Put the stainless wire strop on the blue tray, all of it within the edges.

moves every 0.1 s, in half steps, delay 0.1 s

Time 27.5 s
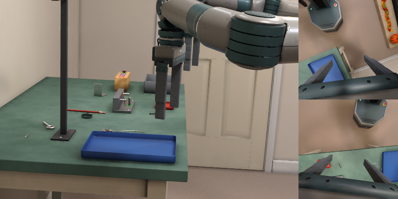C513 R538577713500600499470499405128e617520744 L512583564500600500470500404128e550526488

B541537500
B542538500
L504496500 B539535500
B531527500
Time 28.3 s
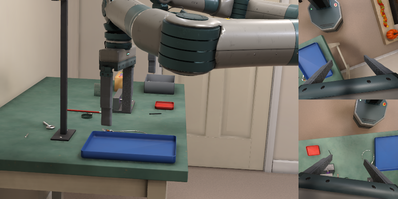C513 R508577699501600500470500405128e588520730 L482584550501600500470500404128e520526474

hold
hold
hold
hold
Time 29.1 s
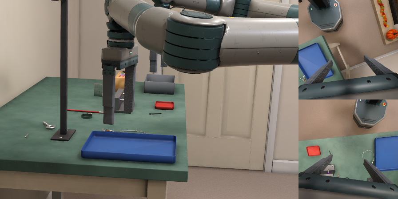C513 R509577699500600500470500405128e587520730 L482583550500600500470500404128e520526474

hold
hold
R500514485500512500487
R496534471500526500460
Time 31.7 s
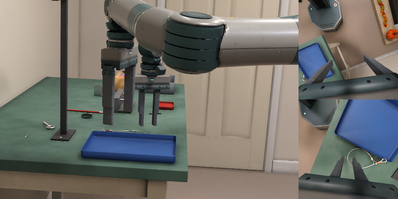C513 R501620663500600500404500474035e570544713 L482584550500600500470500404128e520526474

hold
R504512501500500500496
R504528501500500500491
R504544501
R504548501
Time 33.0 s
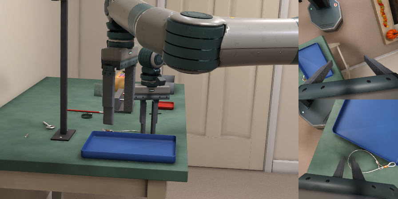C513 R502629664500600500404500474002e570549712 L482583550500600500470500404128e520526474

hold
hold
hold
R500480500
R498450499
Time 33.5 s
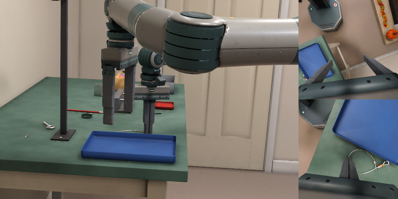C513 R502629664500600500404500474002e570549712 L482584550500600500470500404128e520526474

R492410499
R484380496
R475364492
R464360488
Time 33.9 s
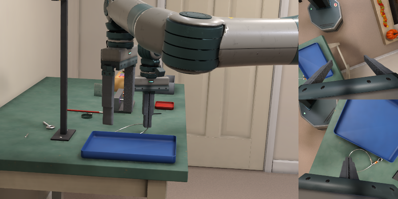C513 R500619663500600500404500474001e570544713 L482584550500600500470500404128e520526474

R450362485
R438368482
R434370481
R440374483
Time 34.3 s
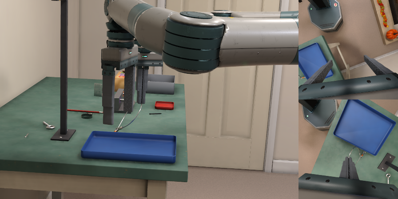C513 R492595661500600500403500474001e562530706 L482584550500600500470500404128e520526474

R454388486
R469408490
R483440495
hold
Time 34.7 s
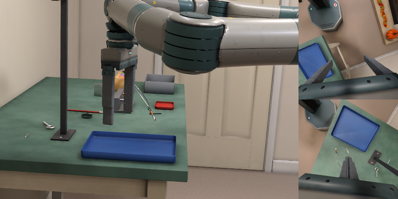C513 R484579659500600500403500474001e558521700 L482584550500600500470500404128e520526474

hold
hold
hold
hold
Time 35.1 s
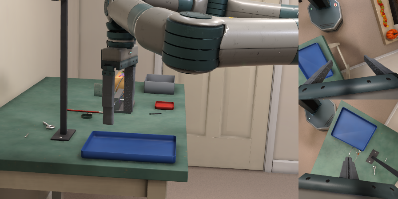C513 R483576659500600500404500474001e558520699 L482584550500600500470500404128e520526474

hold
R504498501
hold
hold
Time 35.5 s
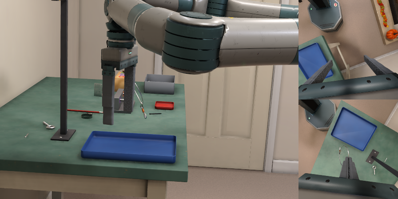C513 R483576659500600500404500474001e558520699 L482584550500600500470500404128e520526474

hold
hold
hold
hold
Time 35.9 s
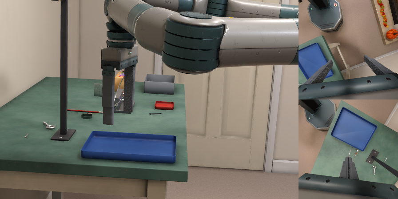C513 R483576659500600500404500474001e558520699 L482584550500600500470500404128e520526474

hold
hold
hold
hold
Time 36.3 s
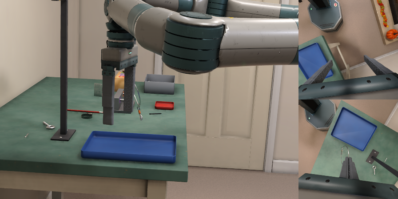C513 R483576659500600500404500474001e558520699 L482584550500600500470500404128e520526474

hold
hold
hold
hold
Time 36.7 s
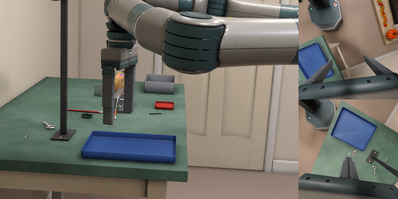C513 R483576659500600500404500474001e558520699 L482584550500600500470500404128e520526474

hold
hold
hold
hold
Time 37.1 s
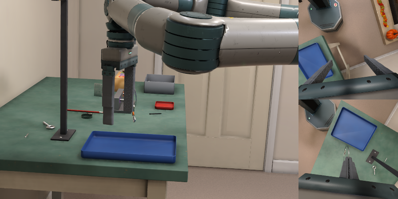C513 R483576659500600500404500474001e558520699 L482584550500600500470500404128e520526474

hold
hold
hold
hold
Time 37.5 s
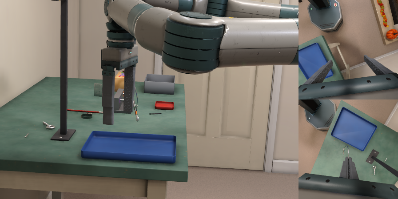C513 R483576659500600500404500474001e558520699 L482584550500600500470500404128e520526474

hold
hold
hold
hold
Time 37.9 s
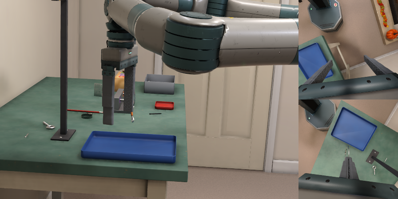C513 R483576659500600500404500474001e558520699 L482584550500600500470500404128e520526474

hold
hold
hold
hold
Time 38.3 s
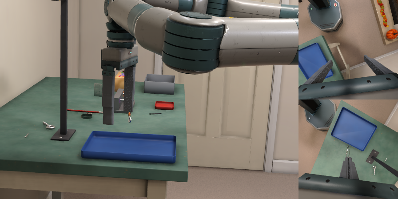C513 R483576659500600500404500474001e558520699 L482584550500600500470500404128e520526474

hold
hold
hold
hold
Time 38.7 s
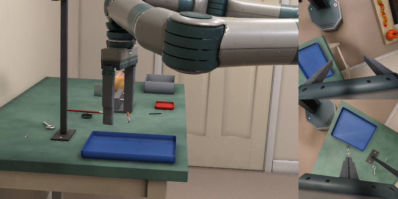C513 R483576659500600500404500474001e558520699 L482584550500600500470500404128e520526474

hold
hold
hold
hold
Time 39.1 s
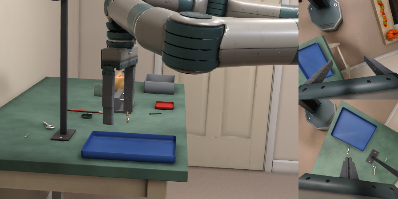C513 R483576659500600500404500474001e558520699 L482584550500600500470500404128e520526474

R517498483500504500500
R532498463500510500500e502494501
R553498435500516500500e500494500
R567496417500520500500e502496501
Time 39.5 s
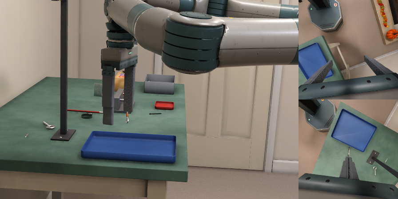C513 R486576654500600500403500478001e558519700 L482584550500600500470500404128e520526474

R578496404500524500500e496502494
R582498399498526499500
R584498395498526499500
R584500395498526499500
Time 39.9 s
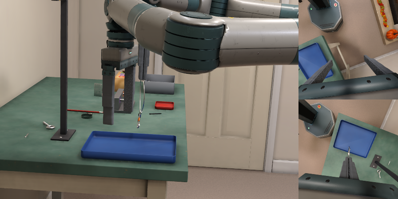C513 R498576639499600500400499491001e558519699 L482584550500600500470500404128e520526474

R582502399498526499500
R575508407498524499500
R560522425499518497500
R539536444
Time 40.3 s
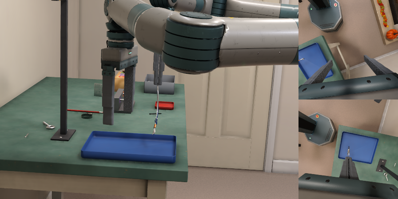C513 R509577624499600500400499504001e555520695 L482584550500600500470500404128e520526474

R512554468
R484562485
R451560498
R423552504
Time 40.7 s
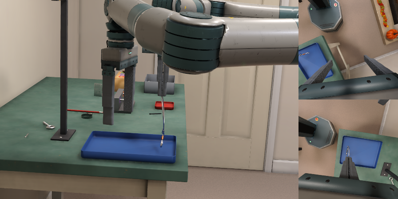C513 R509586620501600500400501506001e553525692 L482584550500600500470500404128e520526474

R403542507
R392540507
R389544508
R389554510
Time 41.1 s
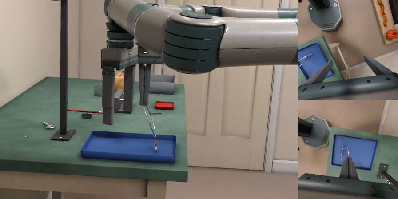C513 R493593621502600500400502506001e550529684 L482584550500600500470500404128e520526474

R396568509
R403582507
R415596508
R429606506500500504500
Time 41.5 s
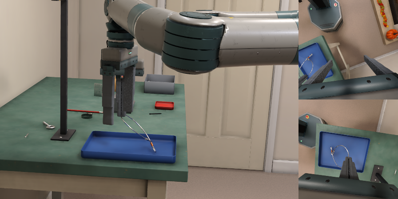C513 R477605621502600500400502506001e546535671 L482584550500600500470500404128e520526474

R446610507
R459606505
R473588504
R484568502
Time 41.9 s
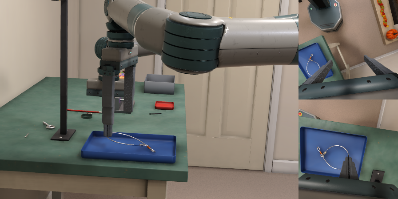C513 R469622622501600500400501506001e544543661 L482584550500600500470500404128e520526474

R493540502
hold
hold
hold
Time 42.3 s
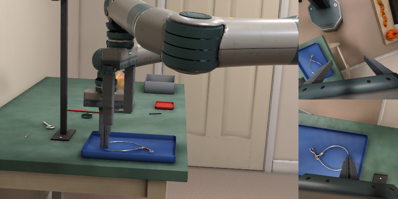C513 R468627622500600500400500506001e544546659 L482584550500600500470500404128e520526474

hold
R504498501500500500525
hold
hold
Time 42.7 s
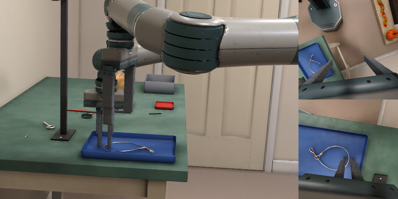C513 R468627622500600500400500506026e544546659 L482584550500600500470500404128e520526474

hold
R504494501
R504476500
R506450500500500500514
R518418498
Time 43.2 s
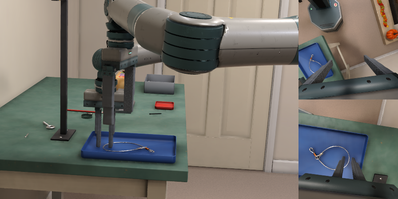C513 R468626622500600500400500506026e544545659 L482584550500600500470500404128e520526474

R533394498500500500529
R553384495
R569388495500500500509
R571408494
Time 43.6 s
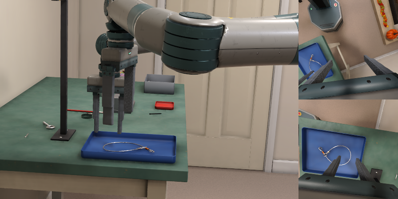C513 R472611621500600500400500506070e545536669 L482584550500600500470500404128e520526474

R560430494
R542456497
hold
hold
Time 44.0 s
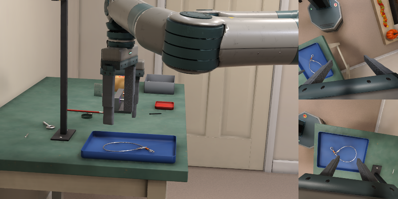C513 R481600620499600500400499506070e547532676 L482584550500600500470500404128e520526474

hold
hold
hold
hold
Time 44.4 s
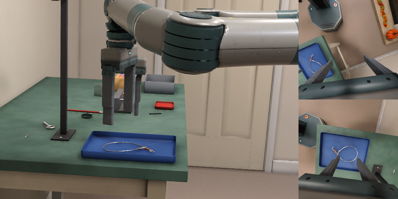C513 R481600620500600500400500506070e547532676 L482584550500600500470500404128e520526474

hold
hold
hold
hold
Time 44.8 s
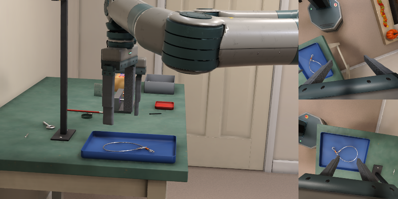C513 R482600620500600500400500506070e547532676 L482584550500600500470500404128e520526474

hold
hold
hold
hold
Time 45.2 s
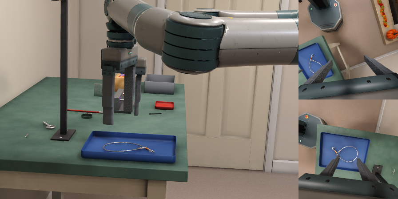C513 R482600620500600500400500506070e547532676 L482584550500600500470500404128e520526474

done
